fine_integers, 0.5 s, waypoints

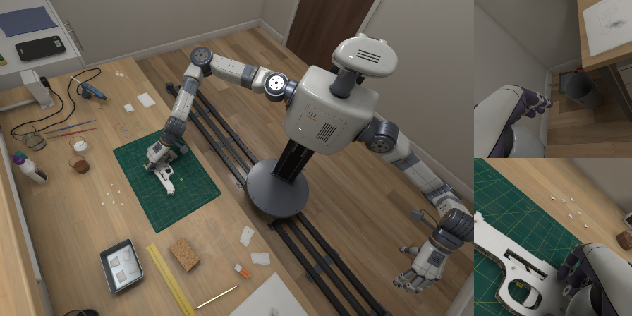R 502 -526 12, 1 0 -100, 92 -39 0, 28, tips 15 17 106, 16 77 107, 6 44 74, -10 41 66, -22 39 59. L 443 440 190, 0 0 -100, -100 0 0, 96, tips 15 12 123, 21 -106 124, 4 -106 125, -13 -107 122, -28 -104 102. Base. Camera 838 -63 948, -51 -17 -84, -49 87 12
50173,-52588,1225,26150,17357,71,2828,1506,1708,10641,1605,7713,10705,642,4359,7425,-967,4054,6606,-2156,3889,5925,44320,44047,18989,-22212,22214,-38,9600,1504,1196,12309,2110,-10564,12424,401,-10617,12530,-1255,-10692,12153,-2814,-10436,10223,0,0,0

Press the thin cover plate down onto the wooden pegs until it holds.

50193,-52713,1747,26170,17387,23,3026,1716,1528,10738,1513,7800,10818,644,4382,7344,-968,4059,6612,-2138,3882,5924,44471,43909,18984,-22213,22217,-1,9600,1500,1194,12310,2112,-10563,12425,401,-10616,12531,-1257,-10692,12153,-2816,-10435,10224,-1,0,1
